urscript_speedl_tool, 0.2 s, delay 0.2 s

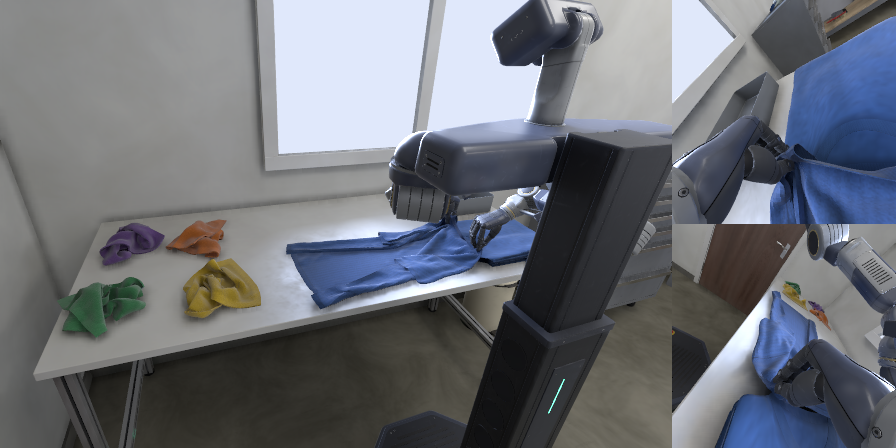R 514 625 1089, -24 97 -5, -94 -25 -21, 0, tips 14 40 125, 22 49 125, 4 50 127, -12 47 122, -28 49 109. L 462 621 1279, 7 100 8, -68 10 -72, 0, tips 15 -38 125, 21 -51 126, 4 -49 126, -13 -47 122, -27 -49 109. Base. Camera 1491, 2 46 89, 100 -4 0

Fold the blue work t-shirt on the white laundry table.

speedl(in_tool([-0.003, -0.003, -0.006, 0.02, 0.01, 0.00]), a=5) # right
rq_move(255) # right
set_thumb([-0.012, -0.067, 0.049]) # right
set_index([0.007, 0.055, 0.034]) # right
set_middle([-0.001, 0.047, 0.014]) # right
set_ring([-0.003, 0.035, 0.003]) # right
set_little([-0.008, 0.027, 0.008]) # right
speedl(in_tool([0.002, -0.001, -0.002, 0.00, 0.00, 0.00]), a=5) # left
rq_move(255) # left
set_thumb([-0.014, 0.063, 0.050]) # left
set_index([0.007, -0.057, 0.030]) # left
set_middle([-0.002, -0.045, 0.014]) # left
set_ring([0.000, -0.022, 0.003]) # left
set_little([-0.013, -0.033, 0.008]) # left
set_base([0.000, 0.000, 0.00])
